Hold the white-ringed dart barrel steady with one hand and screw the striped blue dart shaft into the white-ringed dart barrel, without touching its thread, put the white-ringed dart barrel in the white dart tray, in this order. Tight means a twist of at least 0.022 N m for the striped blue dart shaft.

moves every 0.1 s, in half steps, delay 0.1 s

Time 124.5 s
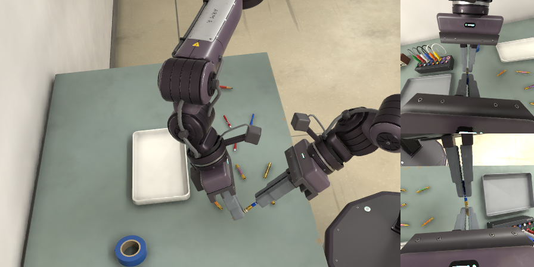C545 R505713410533592479506476403006e512637492 L514707412420557480502535594003e630639384

L504498500419558480500
L504498502419558480500
L502498502417558480500
L502498500417560480500e470444535
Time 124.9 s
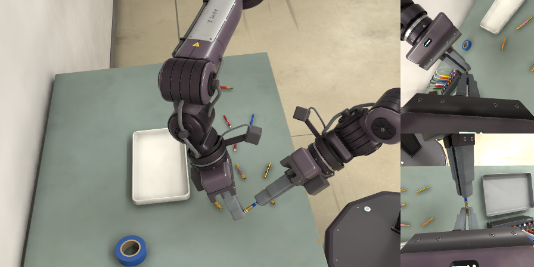C545 R505713410533592479506476403006e512637492 L514707412420557481540574553003e623623388

L502498500419560480500
L504498500425554484500e470458541
L504498500431548485500
L504498500445538487500
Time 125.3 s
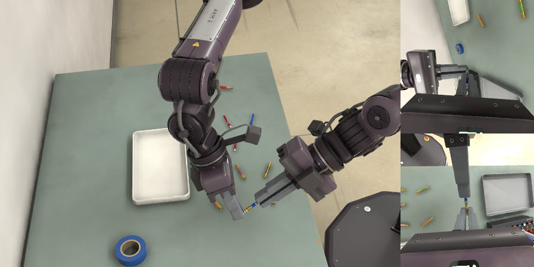C545 R505713410533592479506476403006e512637492 L514707412420557481560575472004e616611397

L502498502459528490500
L502498502474518495500
L504498500
hold
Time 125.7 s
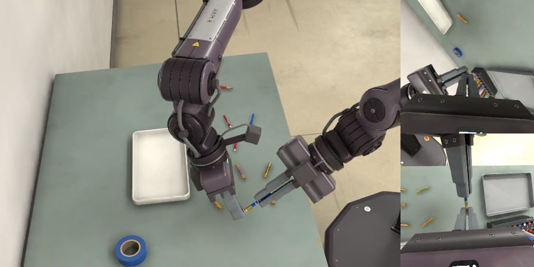C545 R505713410533592479506476403006e512637492 L514707412420557481556560442003e612605405

L504498500500500500500
L502498500500500500520
L502498502
hold
hold
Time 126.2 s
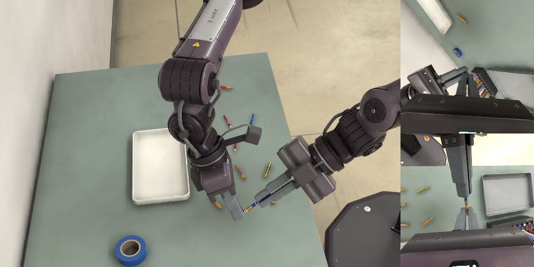C545 R505713410533592479506476403006e512637492 L514707412420557481556560442003e612605405

hold
hold
hold
L508494502
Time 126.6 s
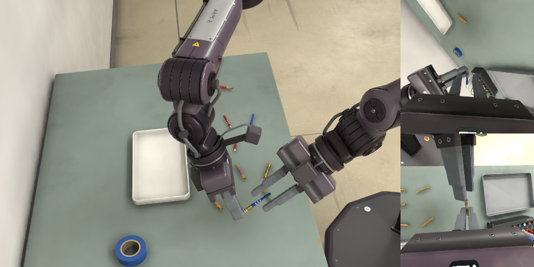C545 R505713410533592479506476403006e512637492 L514707412420557481556560443023e612605405

L514490503
L528482505
L546472506
R498498508498496504500 L560466505
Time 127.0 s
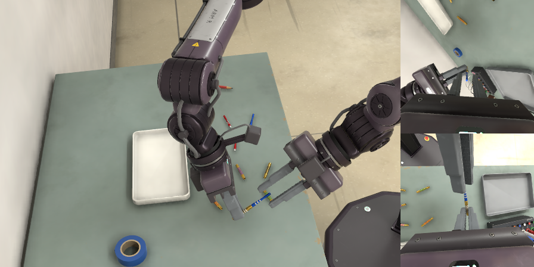C545 R505713410533592479506476403006e512637492 L518704413420557481556560443023e614602404

R491498518498492508500 L572464503
R474500537499486514500 L578468500
R455502558499480520500 L578472496
R443504571497478522500e482484549 L570478493
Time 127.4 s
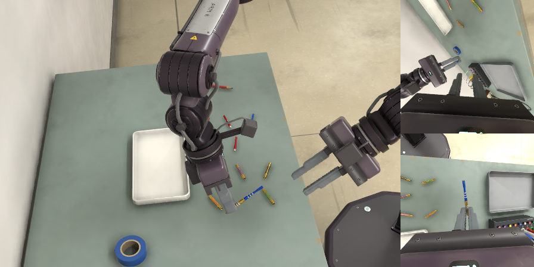C545 R500714416528594480516475404006e510636496 L534697414420557481556560443023e623592402

R441506573497478522500 L558486491
R439506573499478522500 L542492492
R439510573499476522500 L528494495
R439514573497476522500 L516496495
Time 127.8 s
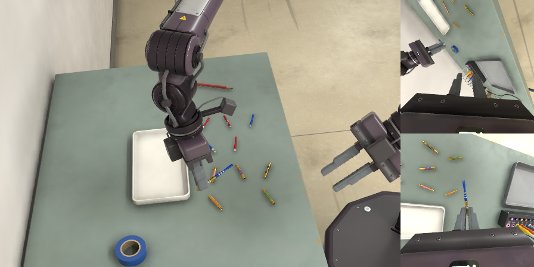C545 R486715432514597482536478409006e507633509 L545694412420557481556560442023e631586400

R439518573497478522500
R439522571497478524500e496496550
R441526569497478524500
R445532565497478522500
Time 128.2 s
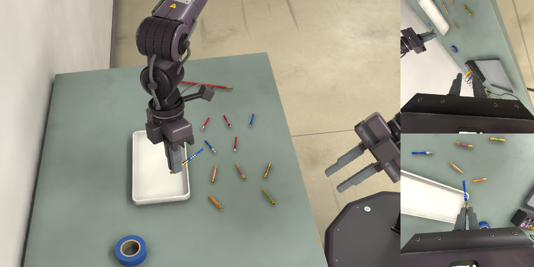C545 R471721448500598481555484418006e506633522 L546694411420557481556560443023e633586399

R449540562499476522500
R456546552497476524500
R466548540497478524500
R477546525497482520500
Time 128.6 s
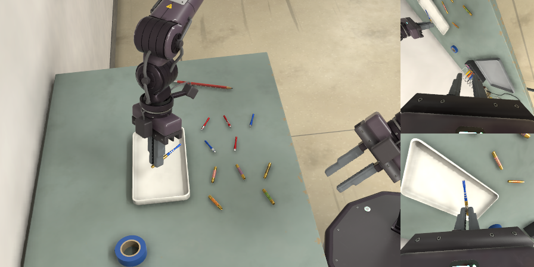C545 R460730460487597478571494430006e507635533 L546694411420557481556560443023e633586399

R489540513499486516500
R496530506498490510500
R500518502
R502508502
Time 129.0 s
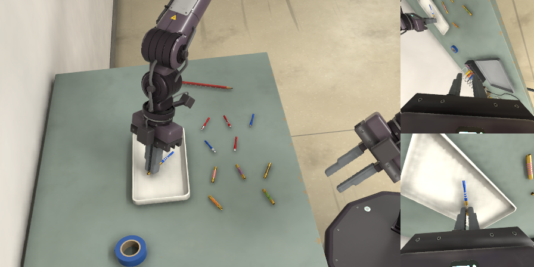C545 R457739463480595476578500437006e508638536 L546694411420557481556560443023e633586399

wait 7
R502496500500500500510
R502496500500500500508
hold
hold
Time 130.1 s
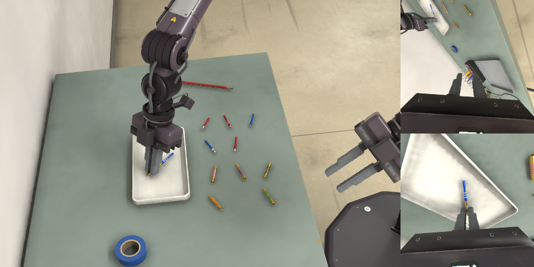C545 R457739463480595475578500437006e508638536 L546694411420557481556560443023e633586399

hold
hold
R504496502
R506486504
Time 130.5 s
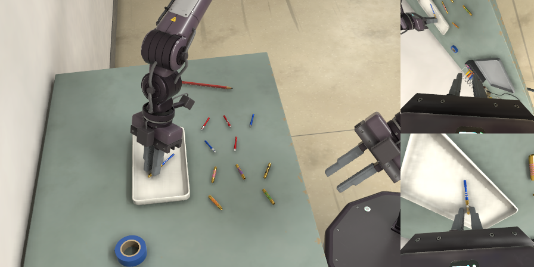C545 R457739463480595475578500437014e508638536 L546694411420557481556560443023e633586399

R508472506
R510452510e503478516
R515434515500500500526
R515420517
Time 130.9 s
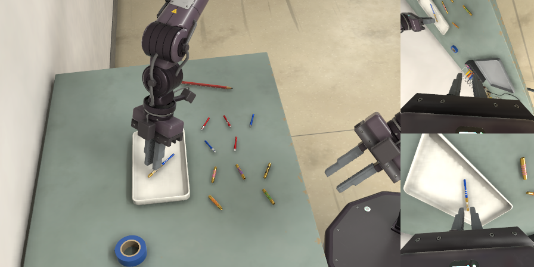C545 R458734464480595475578500437014e508636539 L546694411420557481556560443023e632586399

R515416515
R513424513
R510440510
R508460506
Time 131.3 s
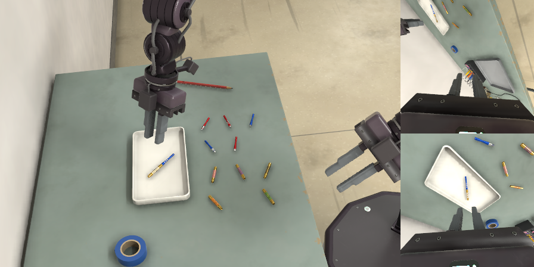C545 R460718467480595475578500437021e511631547 L546694412420557481556560443023e632586399

R506476504
R504488502
hold
hold
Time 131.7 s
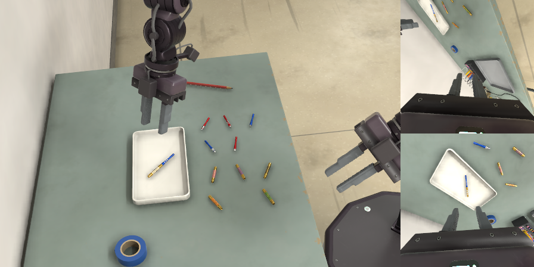C545 R461711469480595475578500437040e512630549 L546694411420557481556560443023e632586399

hold
hold
hold
hold
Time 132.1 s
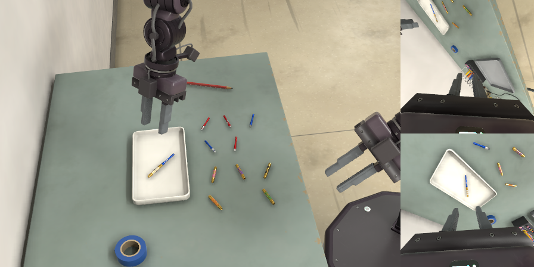C545 R462711469480595475578500437040e512630549 L546694411420557481556560443023e632586399

hold
hold
hold
hold
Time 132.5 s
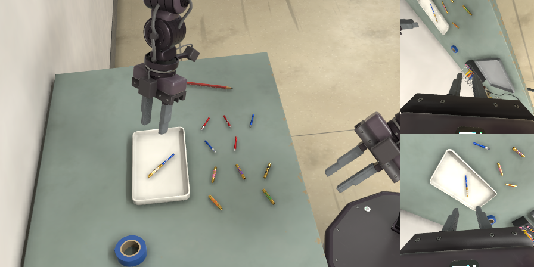C545 R462711469480595475578500437040e512630549 L546694411420557481556560443023e632586399

done
